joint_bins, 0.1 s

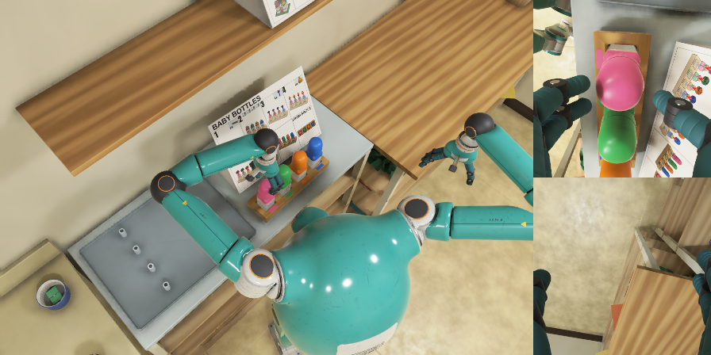R joints 84 146 -58 135 128 -95 -26, 151 -429 281, 0 0 -100, 75 66 0, 126, tips 0 -75 146, 12 74 147, -12 74 147. L joints 99 54 -70 119 -76 90 111, 350 90 184, -1 -1 -100, 91 42 -1, 56, tips 0 37 145, 12 -36 146, -12 -36 146. Torso joints 486. Base. Camera -305 346 1453, 46 -18 -87, -34 -94 2

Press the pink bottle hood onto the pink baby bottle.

128 128 128 128 128 128 129 255 128 128 128 128 128 128 128 128 128 132 139 129 129 136 130 121 113 128 128 128 128 128 128 128 128 128 128 128 128 128
